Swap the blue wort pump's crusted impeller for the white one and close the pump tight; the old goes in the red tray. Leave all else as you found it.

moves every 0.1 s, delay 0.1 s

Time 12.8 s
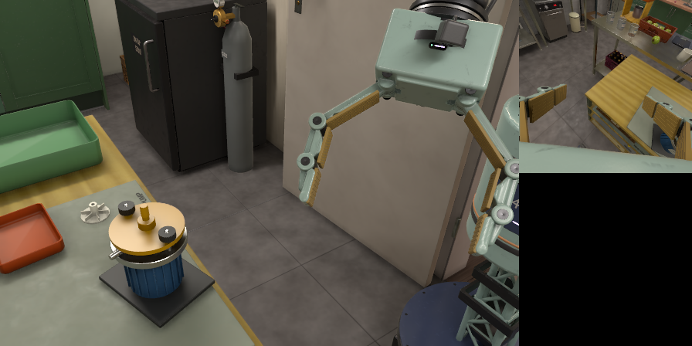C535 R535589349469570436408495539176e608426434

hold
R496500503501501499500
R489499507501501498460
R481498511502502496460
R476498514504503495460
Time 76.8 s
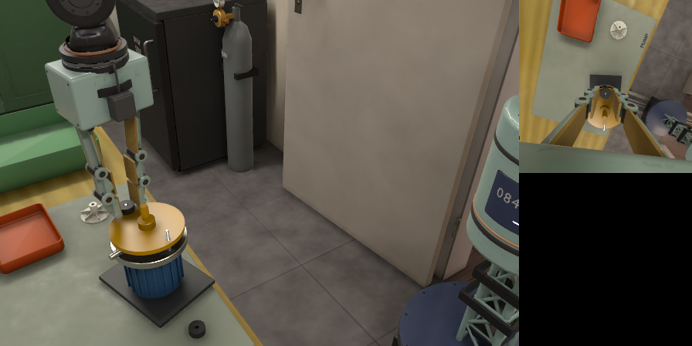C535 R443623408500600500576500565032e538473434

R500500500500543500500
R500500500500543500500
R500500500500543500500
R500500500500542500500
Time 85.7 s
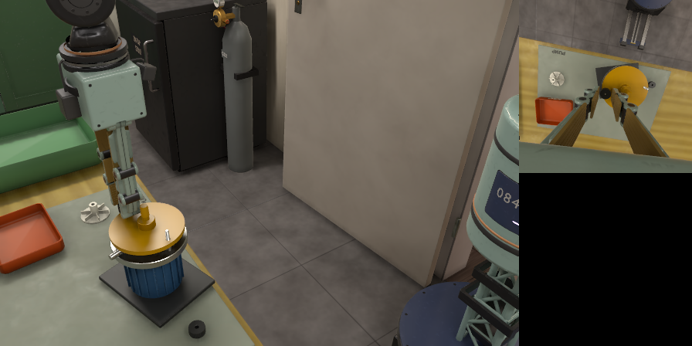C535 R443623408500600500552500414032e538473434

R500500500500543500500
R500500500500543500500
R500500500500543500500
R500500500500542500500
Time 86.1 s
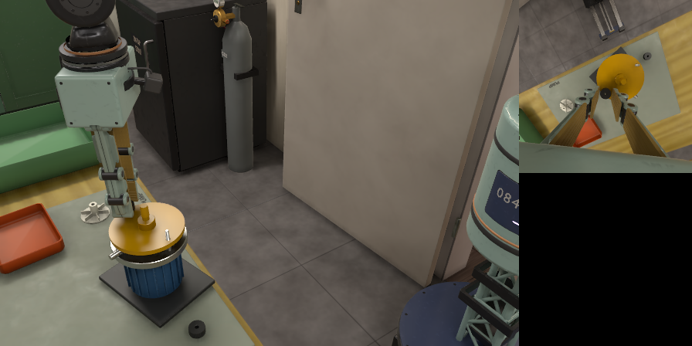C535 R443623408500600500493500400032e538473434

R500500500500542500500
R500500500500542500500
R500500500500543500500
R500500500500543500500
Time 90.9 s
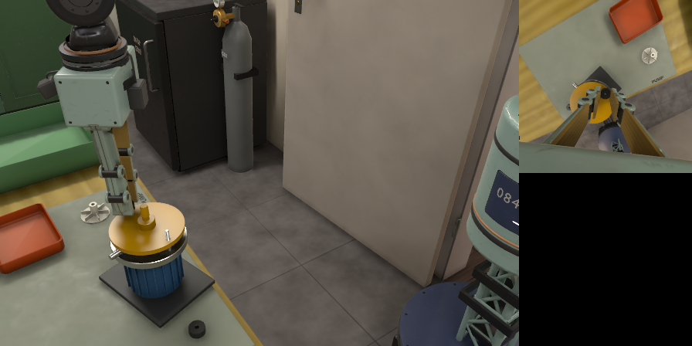C535 R443623408500600500498500600024e538473434

hold
R500500500500500500500
hold
R500500500500500500510
R500500500500500500508
hold
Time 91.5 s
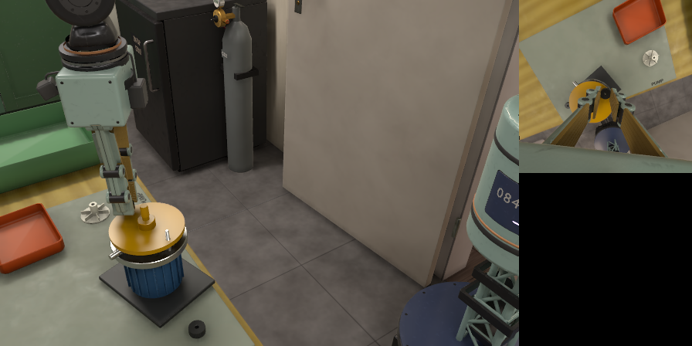C535 R443623408500600500496500600024e538473434

hold
R500500500500506500500
R500500500500522500500
R500500500500536500500
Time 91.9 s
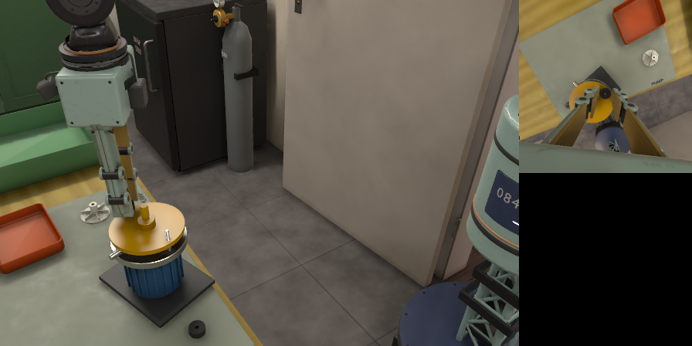C535 R443623408500600500499500600032e538473434

R500500500500542500500
R500500500500543500500
R500500500500543500500
R500500500500542500500
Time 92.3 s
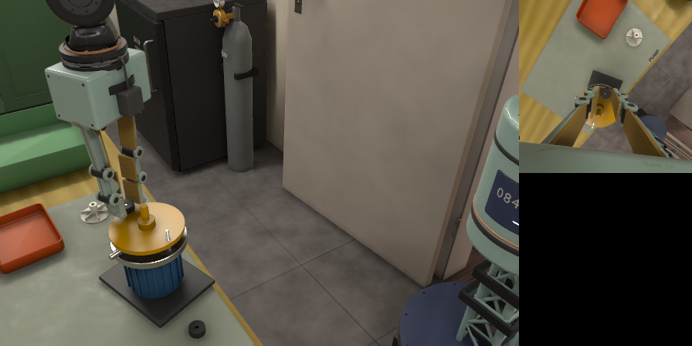C535 R443623408500600500553500585032e538473434

R500500500500542500500
R500500500500542500500
R500500500500542500500
R500500500500543500500
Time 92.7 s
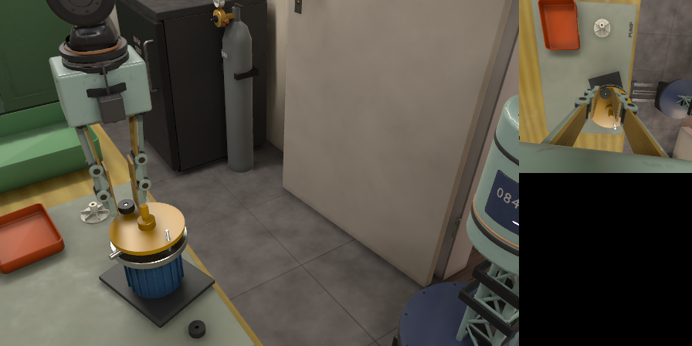C535 R443623408500600500592500540032e538473434

R500500500500543500500
R500500500500542500500
R500500500500542500500
R500500500500542500500
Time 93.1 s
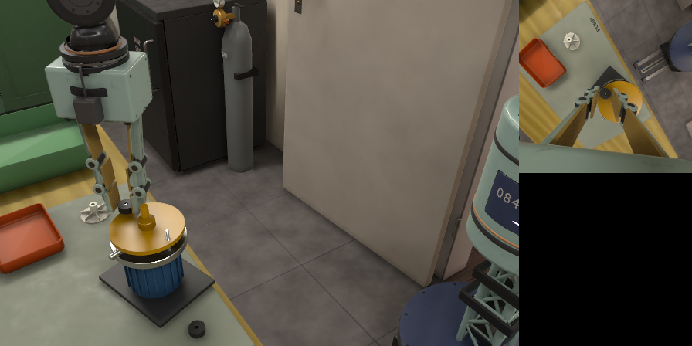C535 R443623408500600500598500479032e538473434

R500500500500542500500
R500500500500542500500
R500500500500542500500
R500500500500542500500
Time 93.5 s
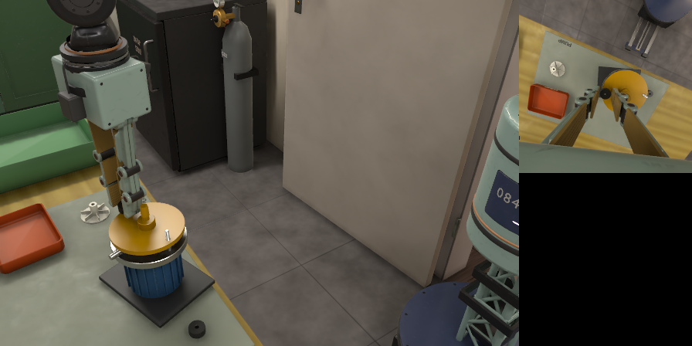C535 R443623408500600500568500427032e538473434

R500500500500543500500
R500500500500543500500
R500500500500542500500
R500500500500542500500
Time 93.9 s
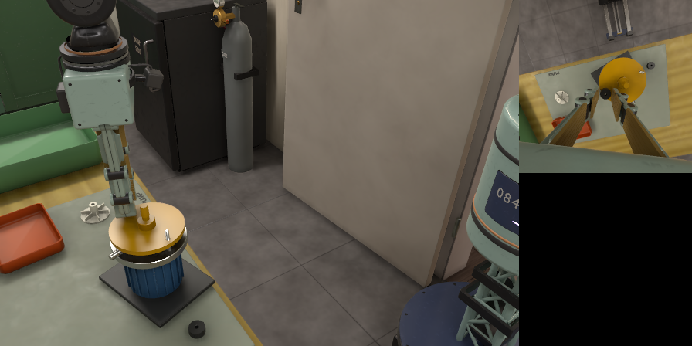C535 R443623408500600500513500401032e538473434

R500500500500542500500
R500500500500542500500
R500500500500543500500
R500500500500543500500
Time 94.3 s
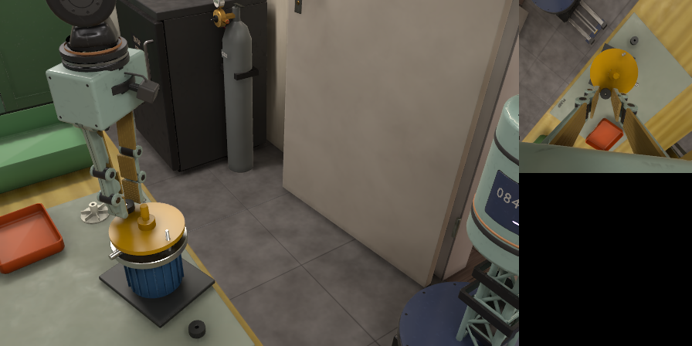C535 R443623408500600500454500411032e538473434

R500501500500542500500
R500501500500542500500
R500500500500543500500
R500500500500542500500
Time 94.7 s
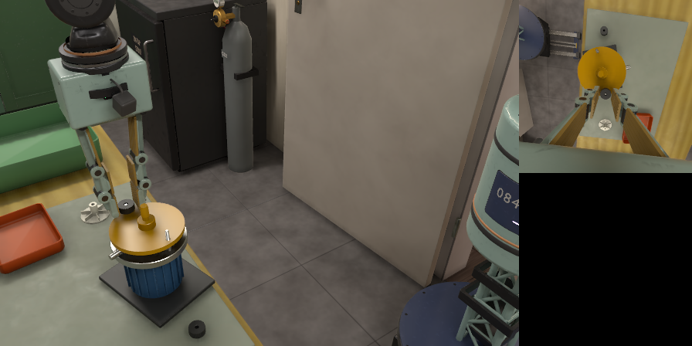C535 R443623408500600500411500454032e538474434

R500500500500542500500
R500500500500540500484
R500500500500527500500
hold
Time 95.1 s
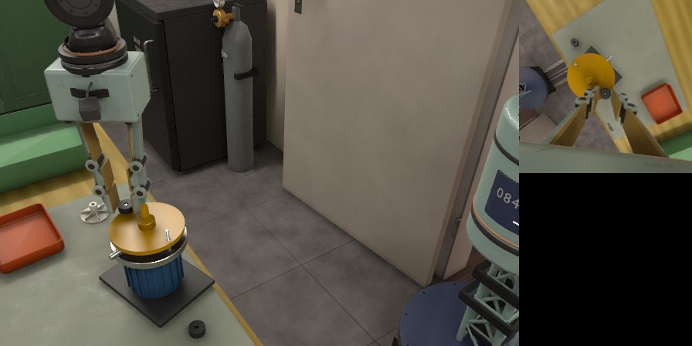C535 R443623408500600500401500513032e538474434

R500500500500499500500
R500500500500493500500
R500500500500480500500
R500500500500467500500
